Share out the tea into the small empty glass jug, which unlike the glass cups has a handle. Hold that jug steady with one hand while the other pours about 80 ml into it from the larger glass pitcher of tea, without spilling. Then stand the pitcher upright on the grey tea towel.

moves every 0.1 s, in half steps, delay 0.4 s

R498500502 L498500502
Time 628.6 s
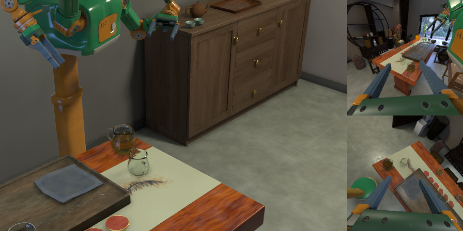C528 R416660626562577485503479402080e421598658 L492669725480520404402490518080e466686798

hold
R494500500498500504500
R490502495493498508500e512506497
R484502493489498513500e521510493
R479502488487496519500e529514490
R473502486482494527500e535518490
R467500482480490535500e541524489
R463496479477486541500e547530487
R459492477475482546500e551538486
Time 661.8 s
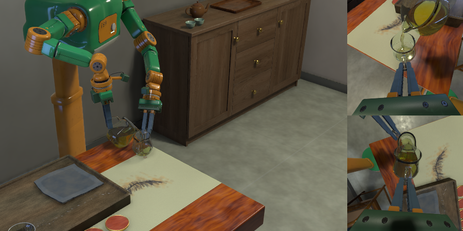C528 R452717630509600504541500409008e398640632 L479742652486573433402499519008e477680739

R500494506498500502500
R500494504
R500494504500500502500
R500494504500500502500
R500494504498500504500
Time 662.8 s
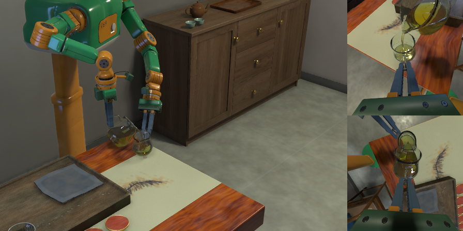C528 R452716630502600501541500409008e404635632 L479742652486573433402499519008e477680739

R502494504500500502500
R500494504498500502500
R500494504498500504500
hold
R500496504
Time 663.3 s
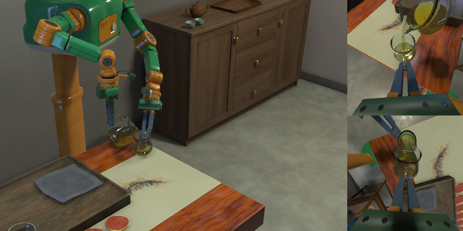C528 R453715630499600500541500409008e407634632 L479742652486573433402499519008e477680739

hold
R494502502503500492500
R490508499505500484500
R488512499510500477500
R486516501514500471500
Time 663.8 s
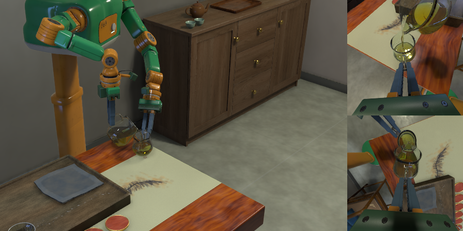C528 R453715630497600499541500409008e408633632 L479742652486573433402499519008e477680739

R488518501514500469500
R490516503512500469500
R492514503512500471500
R492512503512500473500
R494508502507500480500
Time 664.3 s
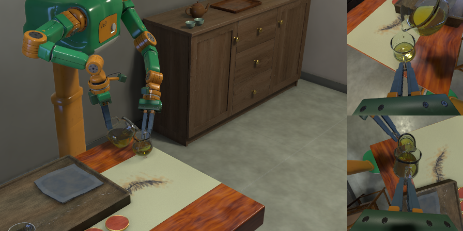C528 R451718629516598508541500409008e394644633 L479742652486573433402499519008e477680739

R496502502505500490500
hold
hold
R498496504
hold
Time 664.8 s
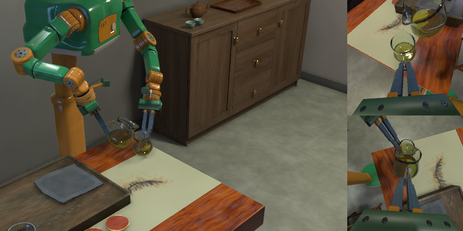C528 R450722629538591517541500409008e381662643 L479742652486573433402499519008e477680739

hold
hold
hold
hold
hold
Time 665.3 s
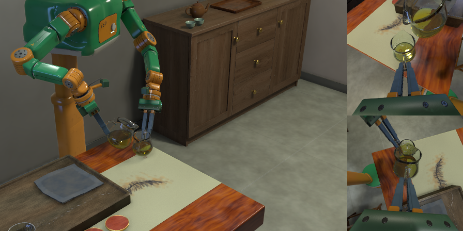C528 R450722629538591518541500409008e381662643 L479742652486573433402499519008e477680739

hold
hold
R492488495500500496500
R483480485500502494500
R468478470505506488500 L496498506498502500500
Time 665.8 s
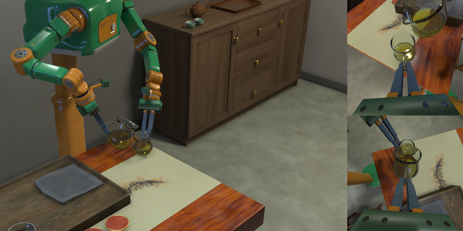C528 R450722629538591518541500409008e381662643 L479742652486573433402499519008e477680739

R455478457507512480500 L493498508496504500500
R449484454508520476500 L491500509496506500500
R451494458508528476500 L491502509498508500500
R454500463506530476500 L493504510498506500500
R456504465506532476500 L495506508
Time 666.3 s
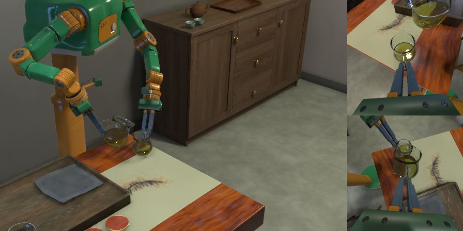C528 R444717622547586519538500407008e378665646 L478743652485572432402499520008e477680740

R458506467504532478500 L497506508
R458506469502532476500 L498504506
R460508471500530476500 L498504504
R462510471500530478500
R462510469499534482500
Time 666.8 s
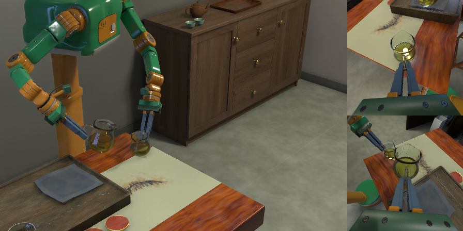C528 R432717611568573508512500401008e374671655 L477744653483571432403499524008e476681740

R460506465499536486500
R460502465499538490500
R460504465498538496500
R460520469500536500500
R462540471500532500500
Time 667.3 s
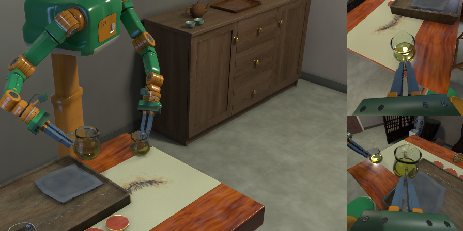C528 R422720602580559485482500402008e373677662 L477744653483570431403500524008e476681740

R473554480500522498500
R489560491
R496546500
R500526502
R500510504
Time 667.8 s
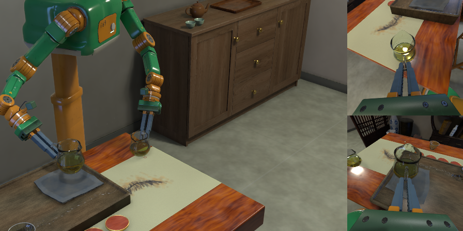C528 R412727594573557463454500411008e375680666 L477744653483570431403500524008e476681740

R498504504
hold
hold
R500500502 L498500504502500500540
R500500502502500504540 L498500504502500500540
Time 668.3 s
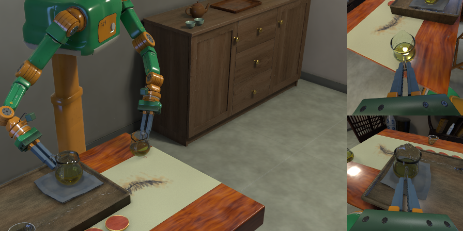C528 R412734593573556461453500412008e378682663 L477744653483570431403500524008e476681740

R500500502500500504540 L500498502502500500540
R500500502500500502540 L500498502502500500540
R500498504500500502540
R500498504500500500531
R500498504500500500500 L500498504
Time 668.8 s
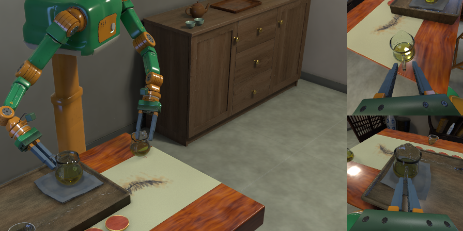C528 R412734593572557462454500411031e378682663 L477744653483571432403499524058e476681740

R500498504 L500496504
L501490512
R498496504 L502480524
R489490509 L507462547
R477480516 L509446567
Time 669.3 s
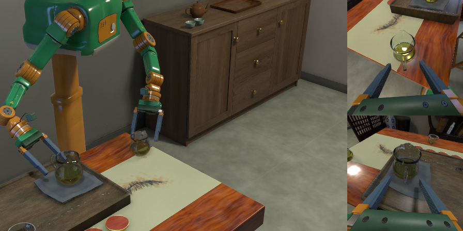C528 R412734593572558462453499411080e378682663 L477744654483571432403499524080e476681740

R460462527 L512438583500500502500
R451444539 L514436591e544476593
R472434552500492500500 L514438591
R506432557500482502500 L512442587500502502500
R543448551500472504500 L511454571
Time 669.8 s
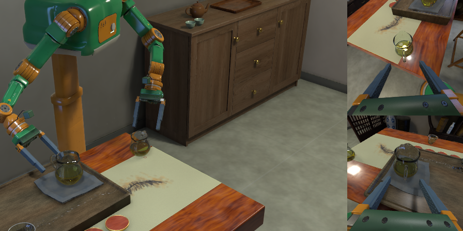C528 R407730596572558462454500411080e374680667 L480733667484571432403500523080e487681758

R567466543500464504500 L508468551
R578478536498460504500 L504482528500500502500
R576484533500460504500e508500468
R574486533500460504500
R574486535500458502500 L500500502
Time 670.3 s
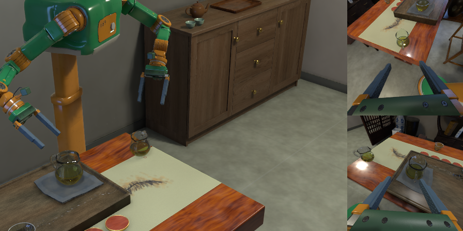C528 R409717608575560472467498406080e367675675 L483720686483571432403500524080e492674776

R574486535500458504500
R572488533498460504500
R572490533498460504500
R572492535500460504500
R572496535500460504500
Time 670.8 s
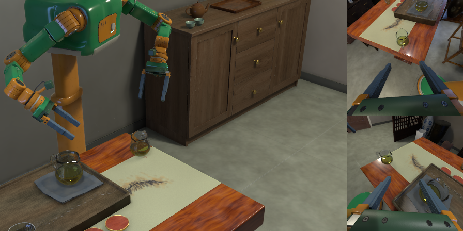C528 R428713616577563500502497400080e368674667 L484719688483571432403500524080e492673780

R570500535500460504500
R568504535498460504500
R566510537498460504500
R565520539500460504500
R565530539500464504500
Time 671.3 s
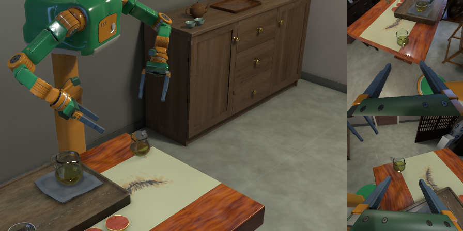C528 R447712625569567527537498407080e376671653 L484719688483571432403500524080e492673780

R561544540498472502500
R557556540498478502500
R542550533
R525536522498496500500
R509520511
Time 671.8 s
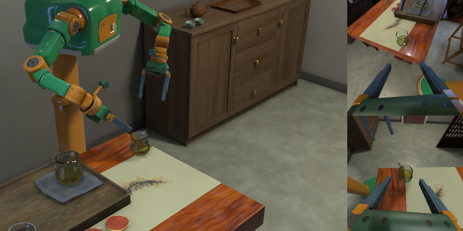C528 R466720635552570549568501427080e396670639 L484719688483571432403500524080e492673780

R502508504
R500502502498500500500
hold
hold
hold
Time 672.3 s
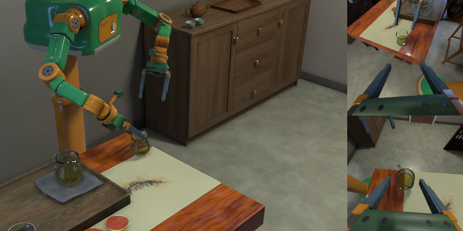C528 R472728640549570551572500431080e404675641 L484719688483571432403500524080e492673780

hold
R504506506500498500500
R511514511500496500500
R519526519500488500500
R522536528500482500500
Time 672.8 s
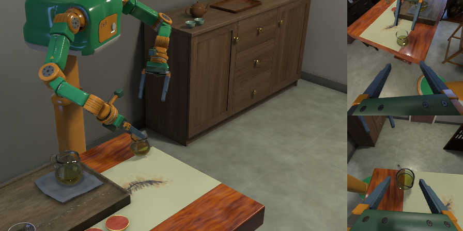C528 R472728640549571551572500431080e404675641 L484719688483571432403500524080e492673780

R522534530498486500500
R516528525498492500500
R511520519
R507512513500498500500
R501506508
